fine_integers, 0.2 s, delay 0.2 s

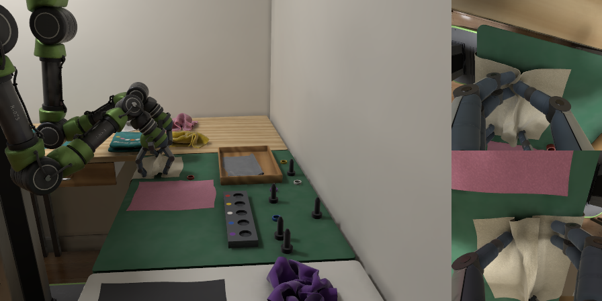R 400 78 17, 0 0 -100, -99 -10 0, 54, tips 0 -29 145, 12 42 146, -12 42 146. L 405 222 35, 0 0 -100, 99 14 0, 0, tips 0 -10 139, 12 -24 145, -12 -22 145. Base. Camera 589 -1149 509, 4 94 -33, 100 -5 -2
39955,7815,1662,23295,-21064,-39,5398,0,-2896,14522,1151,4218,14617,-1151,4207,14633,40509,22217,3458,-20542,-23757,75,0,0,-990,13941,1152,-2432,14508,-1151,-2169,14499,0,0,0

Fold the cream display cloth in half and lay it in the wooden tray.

39769,7758,1203,23256,-20999,-94,3430,0,-2061,14694,1152,4109,14603,-1151,4079,14657,40500,22227,3466,-20542,-23757,78,0,0,-1075,13891,1151,-2379,14504,-1151,-1897,14418,-5,12,2
